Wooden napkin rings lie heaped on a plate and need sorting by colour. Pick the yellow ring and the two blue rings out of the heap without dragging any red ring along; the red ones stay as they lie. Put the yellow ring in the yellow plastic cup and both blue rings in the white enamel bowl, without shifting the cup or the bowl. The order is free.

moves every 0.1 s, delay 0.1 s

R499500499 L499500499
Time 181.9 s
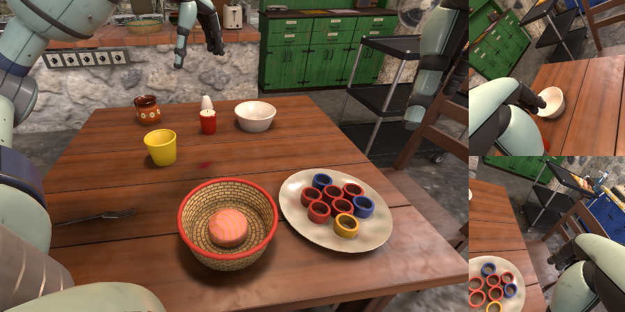C537 R552530316501600500561500580096t515488623i521606624m504606625r487607622e596493239 L481533377499600500440499420096t515512623i521394624m504394625r487393622e404534335

L499499499m500502500
R499499499 Li498500500m500519499r500511501
Li496500500m500544485r500542494
R499499498 Li495500500m501556462r502564467
Lm502543456r503553448
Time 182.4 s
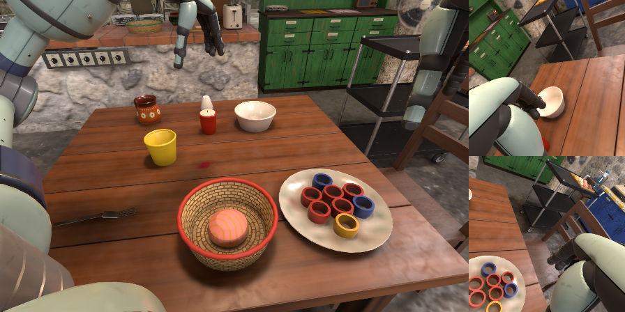C537 R552530316501600499561500580096t515488623i521606624m504606625r487607622e596493239 L481533377499600499440499420093t515512623i519394624m504414623r487408622e404534335

Li498500500m502519467r503526454
Lr501503475
Lm501502493r500500491
Li499500500m500501496
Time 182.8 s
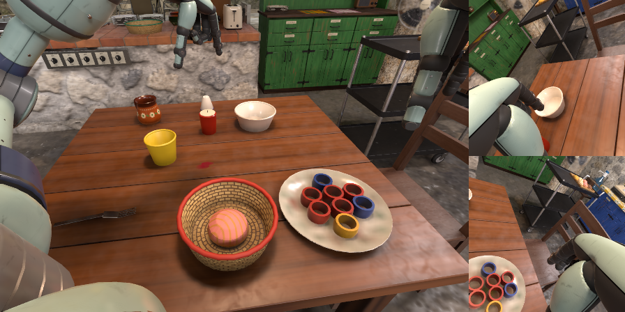C537 R552530316501600499561500580096t515488623i521606624m504606625r487607622e596493239 L481533377499600500440499420072t515512623i516395624m506456579r490460570e404534335

R501497496 L504503498t500497501i500504501m500500497r500500498
R504494491 L512508497500501500500t500493501i500507501
R509489483 L523516495t500490501i500510501
R514483476 L535523493500502500500t500489500i500510500
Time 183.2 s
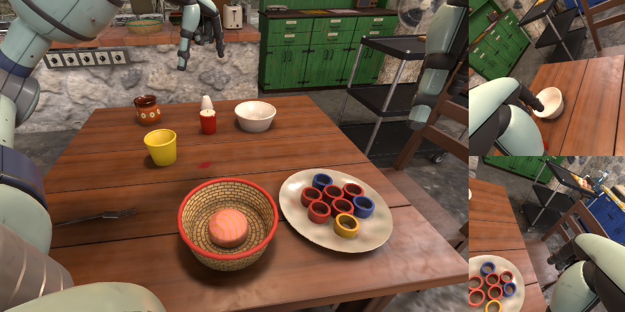C537 R552529314501600499561500579096t515488623i521606624m504606625r487607622e597493238 L483534376499600499439499421067t515510624i515399625m506456575r490460566e405535335

R517479470 L543529492500503499500t500490500i500510500
R519477466 L546531492500503499500t500489500i500510500
R519477466 L546532492500503499500t500489500i500511500
R517479469e511495469 L546532492t500488500i500511500
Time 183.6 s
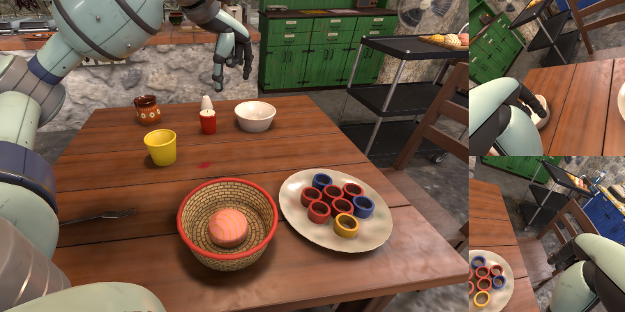C537 R559522303500600500561500580096t515488623i521606624m504606625r487607622e603492227 L500546374499600499437499423047t515496624i515412625m506456575r490460566e413537340

R513484476e506493473 L546532492501502500500t500488500i500511500
R509487483 L547532492501503500500t500489500i500511500
R505493490 L546532492500503499500t500491500i500512500e540510513
L547533493500503499500t500492500i500511500e540513510
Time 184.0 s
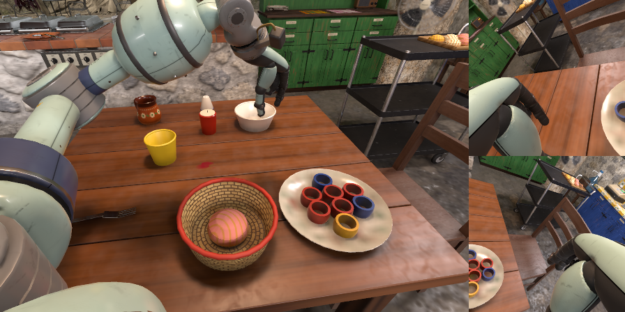C537 R566515293501600500561500579096t515488623i521606624m504606625r487607622e606488215 L520559371499600500434499425026t515482624i515425625m506456575r490460566e426542346

L546532493500503499500t500491500i500504500e545514509
Re502505506 L546532492500503499500t500492500i500504500
L545531492501502499500t500497500
L543527492501502499500i500501500
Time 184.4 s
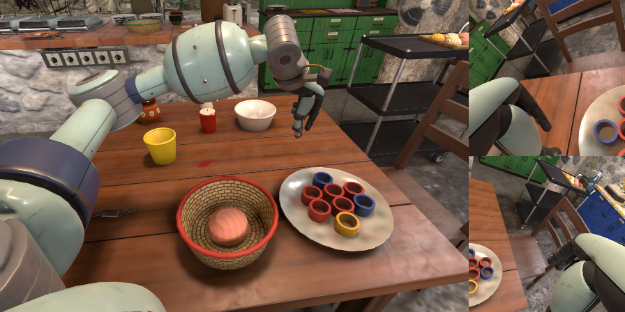C537 R566513292501600499561500579096t515488623i521606624m504606625r487607622e606488214 L539573368499600499431499428012t515472624i516434625m506456575r490460566e441545349

L534526493500502500500t500494498i500507498m500500498r500500499
L525517495500502499500t500499500i500501500m500500499r499500500
L513509497t500497499i500503499r500500499
L504503498t500493498i501507498m500500498r500500498
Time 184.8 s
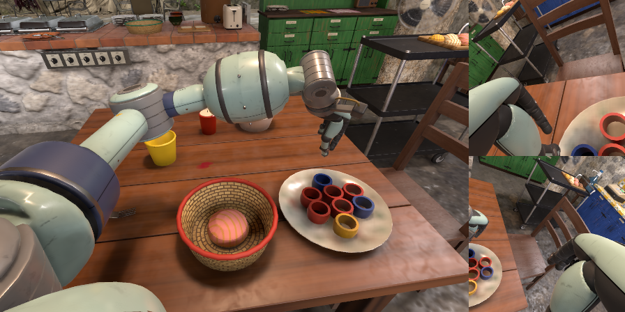C537 R566514292500600499561500579096t515488623i521606624m504606625r487607622e606488214 L555584366500600500428499430005t515468623i516439624m506456573r490460566e454550349

Lt500501501i500498501m500500501r501500500
Lt500499500i500501500m500500501
Lt500505502i499494502
Lr500500501
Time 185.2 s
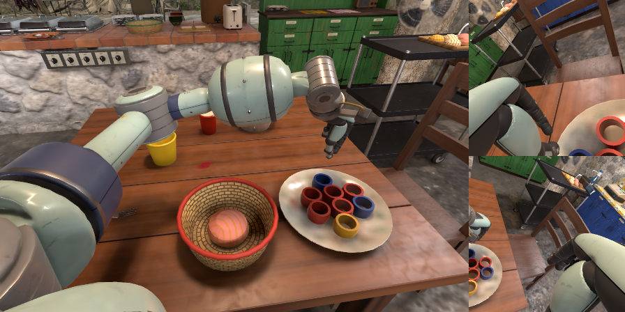C537 R566514292501600499561500579096t515488623i521606624m504606625r487607622e606488214 L556585366500600500428500430004t515467624i516439625m506456574r490460565e455551349

R498499498
L498498498
R498498498
L499498498
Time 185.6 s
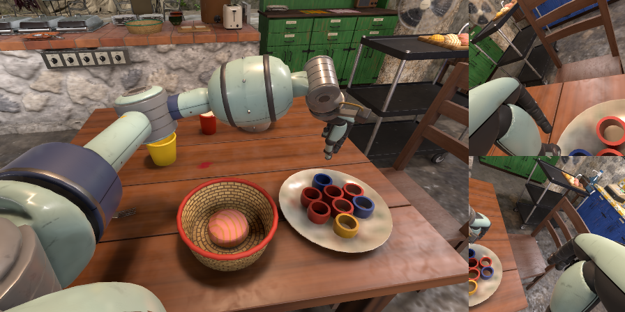C537 R566514292501600499561500579096t515488623i521606624m504606625r487607622e606488214 L556585365500600500428500430008t515470625i515437626m506456574r490460566e455551349

hold
hold
L500507498
L500516498
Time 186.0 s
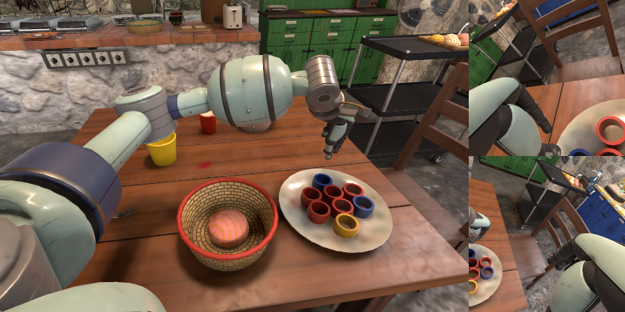C537 R566514292501600499561500579096t515488623i521606624m504606625r487607622e606488214 L556585365500600500428500430008t515470625i515437626m506456574r490460566e455551349

L501526497
L501529498
L500528498
L499522499
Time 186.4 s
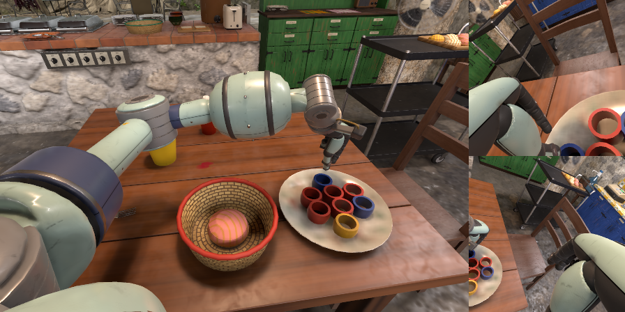C537 R566514292501600499561500579096t515488623i521606624m504606625r487607622e606488214 L556595365500600500428500430008t515470625i515437626m506456574r490460566e455556348

L499518499
L499515499t500497500i500502500
L500510499t500493500i501506500
L500505499
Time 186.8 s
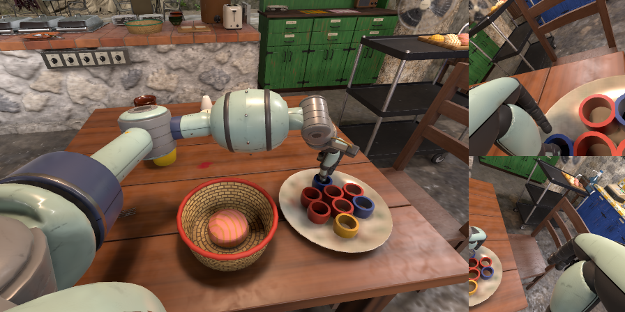C537 R566514292501600499561500579096t515488623i521606624m504606625r487607622e606488214 L556603365500600500428500430008t515470625i515437626m506456574r490460566e454560348

Lt500494500i501506500
Lt500494500i500506500
Lt500495500i500506500
Lt500497499
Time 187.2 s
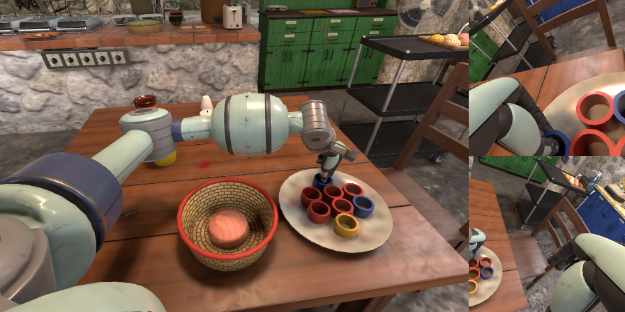C537 R566514292501600499561500579096t515488623i521606624m504606625r487607622e606488214 L557605365500600500428500430000t515462625i516444626m506456574r490460566e454561348

Lt500494497i501506497m500500499r500500499
Lt501490496i502510496m500500497r500500497
Lt501488496i502510496
Lm500500497r500500497
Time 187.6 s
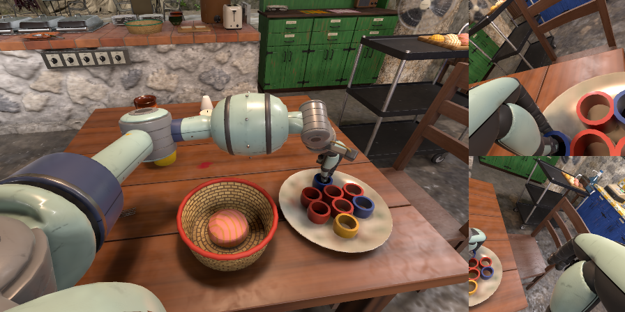C537 R566514292501600499561500579096t515488623i521606624m504606625r487607622e606488214 L557605365500600500428500430000t515461624i516445626m506456573r490460565e454561348

L499497498m500500497r500500497
L499490498i502511496m500500497
L499481499m500500497r500500497
L498472501
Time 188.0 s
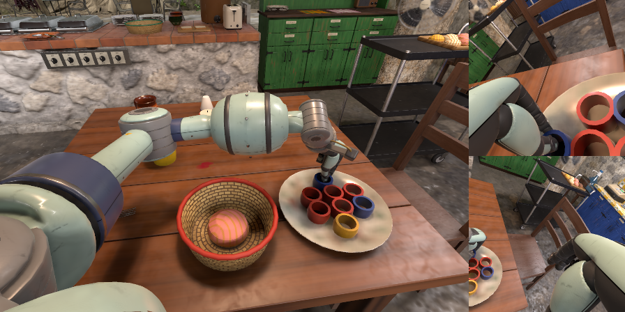C537 R566514292501600499561500579096t515488623i521606624m504606625r487607622e606488214 L557603365500600500428500430000t515460624i517445626m506456569r490460561e454560348

L496466505501499500500i501511496m500500497r500500497
L491463515502497500500
L486462526502494499500
L483463534502493499500m500500497r499499498e498482502
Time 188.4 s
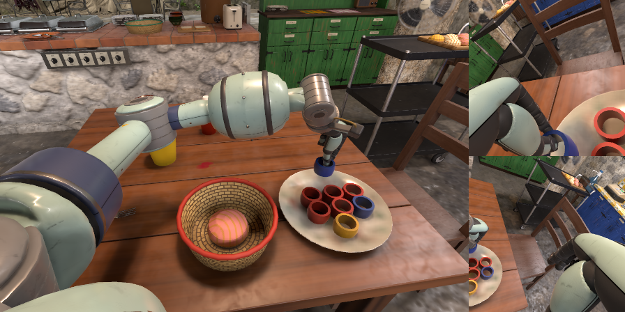C537 R566514292501600499561500579096t515488623i521606624m504606625r487607622e606488214 L555591368500600501430501429000t515461624i516445626m506456566r490460558e454555349

L481464536502493499500
L480467539503493499500
L479472542503492498500m500499499r500498499
L477480544503491498500
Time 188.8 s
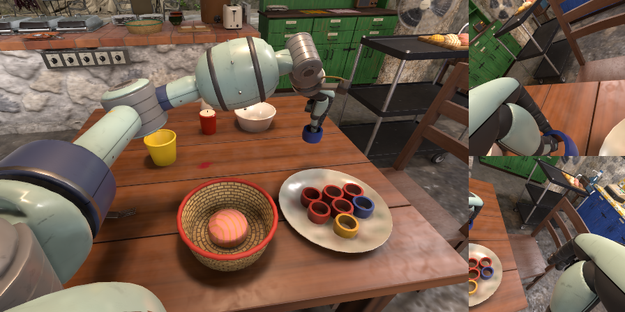C537 R566514292501600499561500579096t515488623i521606624m504606625r487607622e606488214 L548576383502600504437505422000t515461624i516445626m507456563r490459556e450547349

L476487546503491498500
L476494547504490498500
L476499547504490498500e505499500
L476504547504490498500
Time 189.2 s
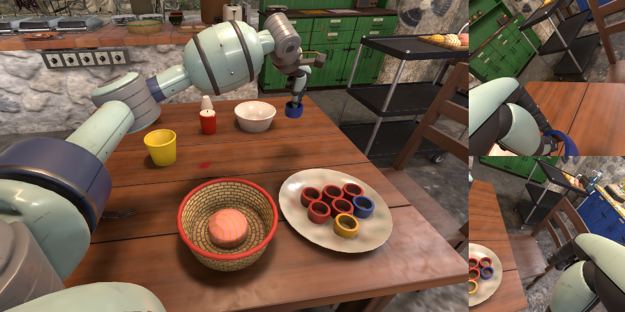C537 R566514292501600499561500579096t515488623i521606624m504606625r487607622e606488214 L539570404504600509448510415000t515461624i516445626m507455563r490457556e447546349

L476507547504491498500
L477512545504491498500
L477516544503491498500
L479519541503492498500
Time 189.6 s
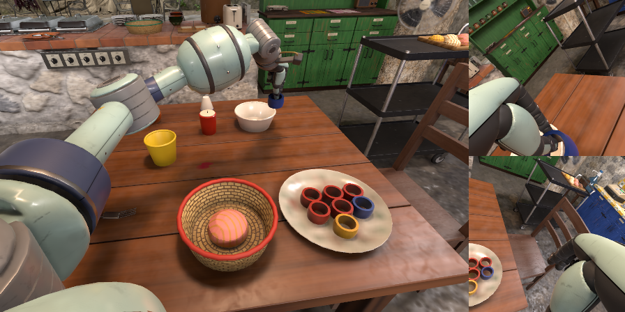C537 R566514292501600499561500579096t515488623i521606624m504606625r487607622e606488214 L529574424505599514461515409000t515461624i516445626m507455563r490457556e447546349

L481519536503493498500
L485516526503495499500
L490511515502496499500
L495504506
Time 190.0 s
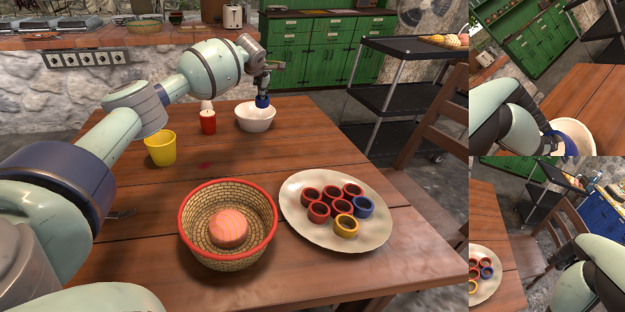C538 R566514292501600499561500579096t515488623i521606624m504606625r487607622e606488214 L521582440505598518470519406000t515461624i516445626m507455563r490457556e451549349

hold
hold
hold
L502503503
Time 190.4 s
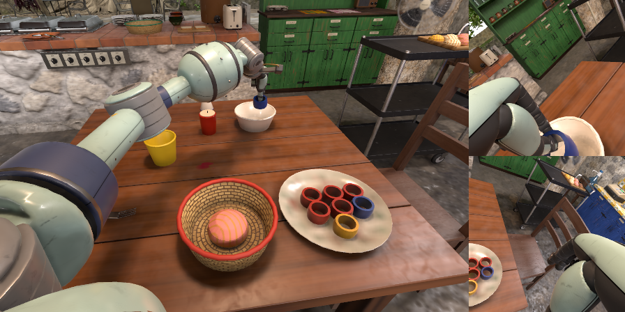C537 R566514292501600499561500579096t515488623i521606624m504606625r487607622e606488214 L520583442506598519472520406000t515461624i516445626m507455563r490457556e452550349

L506507508500501500500
L508514510
L506519508501501499500
L502523502
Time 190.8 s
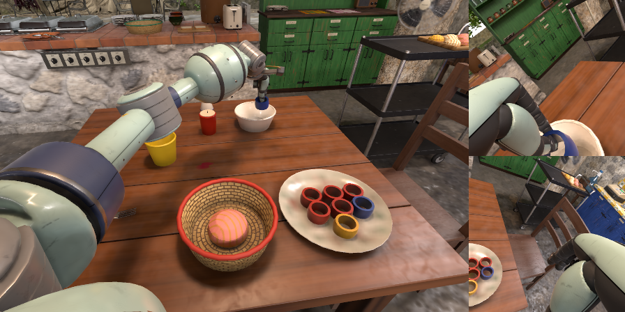C537 R566514292501600499561500579096t515488623i521606624m504606625r487607622e606488214 L523586446506598519471520406000t515461624i516445626m507455563r490457556e458550349

L499523498
L498523496500500500500
L499522495
L498519495
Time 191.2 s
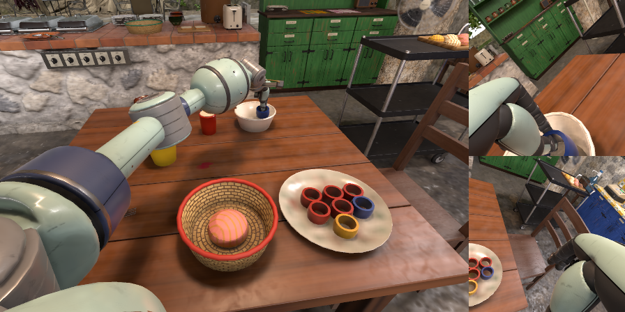C537 R566514292501600499561500579096t515488623i521606624m504606625r487607622e606488214 L524596448506598519471520406000t515461624i516445626m507455563r490457556e462554348

L498513495t501492498i501508497
L498507495t500497499i500503499
L498502495t500501500i500499500
L498500495
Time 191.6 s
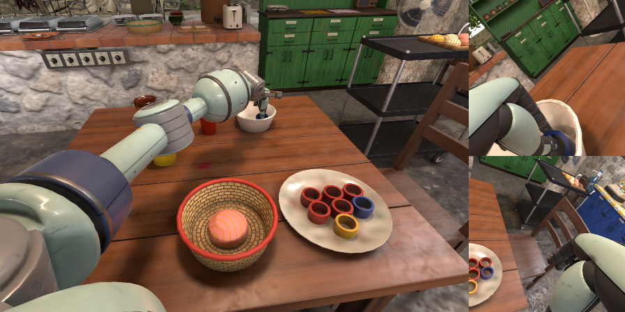C538 R566514292501600499561500579096t515488623i521606624m504606625r487607622e606488214 L524603448506598519471520406000t515461625i516445626m507455563r490457556e463557347

Lt500501500i500499500
Li500499500
Lt500503500i499497500
Lt500506500i499494500m500501503r500501503
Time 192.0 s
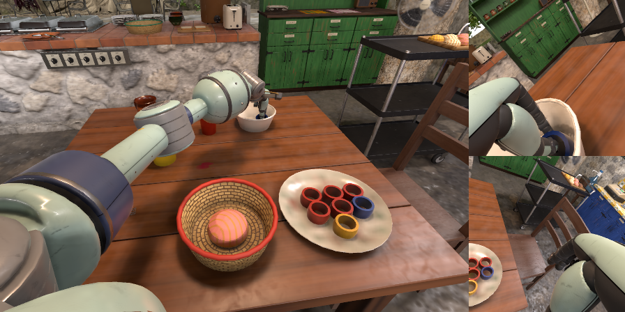C537 R566514292501600499561500579096t515488623i521606624m504606625r487607622e606488214 L524604448506598519471520406000t515463625i516443626m507455563r490457556e463557347

Lt500507500i499493500m500502504r500501505
Lm500501508r500501505
Li500498500r500501505
Lr500501505
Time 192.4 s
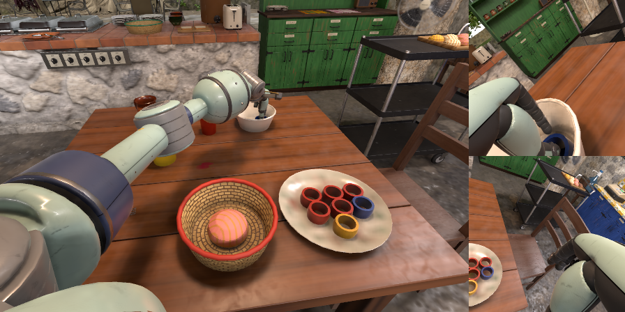C537 R566514292501600499561500579096t515488623i521606624m504606625r487607622e606488214 L524604448506598519471520406007t515469625i515437626m507457567r490458560e463557347

L498495495m500500502r500501504
L498487495m500500502r500501503
L498477495
L498468494m499500502e513483502
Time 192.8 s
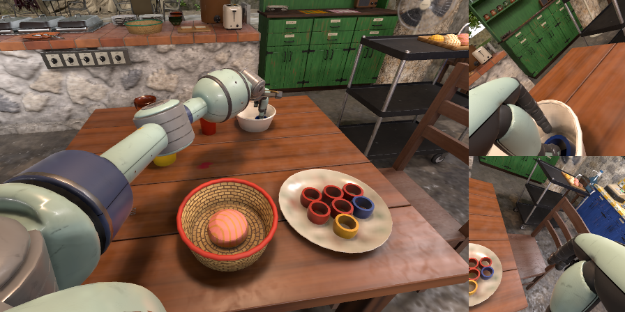C538 R566514292501600499561500579096t515488623i521606624m504606625r487607622e606488214 L524602448506598519471520406008t515470625i515437626m507457572r490459565e463557348

L501463490500501500500
L506461481499502500500
L513463469498505501500m500500501
L517465461498506501500
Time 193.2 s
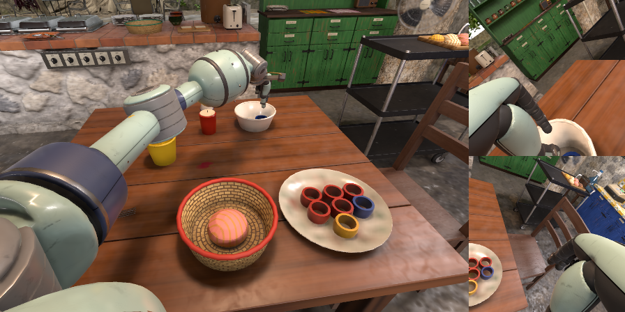C537 R566514292501600499561500579096t515488623i521606624m504606625r487607622e606488214 L525588445506598519470520407008t515470625i515437626m506457574r490460566e459550349

L520466456498506501500
L522472453498507501500
L523477451498508501500e507493501
L524485449497508502500e509494500
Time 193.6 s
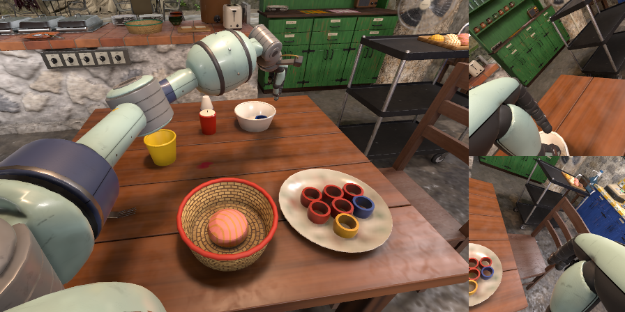C537 R566514292501600499561500579096t515488623i521606624m504606625r487607622e606488214 L533574428506599516461517409008t515470625i515437626m506457574r490460566e453547349

L525492448497508502500e512497500
L526497447497508502500
L526499446497508502500
L525499446496508502500
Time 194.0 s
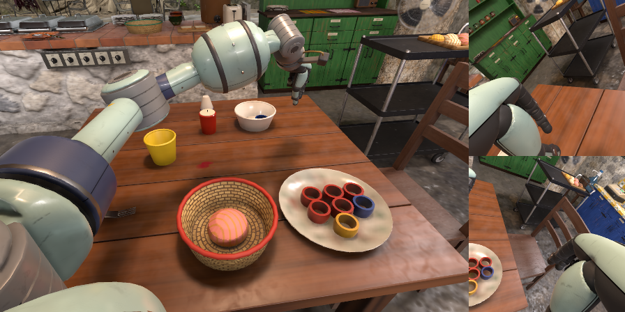C537 R566514292501600499561500579096t515488623i521606624m504606625r487607622e606488214 L544570407505599512451513414008t515470625i515437626m506457574r490460566e452544349

L525500447497508502500
L525501447497508501500
L525504447497509501500e523503498
L524507448497509502500e525502498
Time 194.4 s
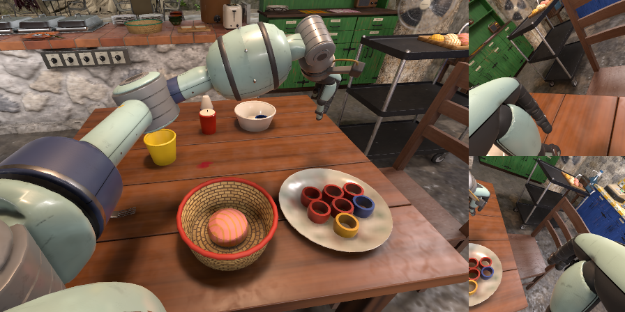C537 R566513292501600499561500579096t515488623i521606624m504606625r487607622e606488214 L555570385504600508441509420008t515470625i515437626m506457574r490460566e457545349

Re502505505 L524511449497508502500e527505497
L524517450497507502500e529511495
R499497499 L524517452498507501500e529511494
L521524454498507501500e526514494
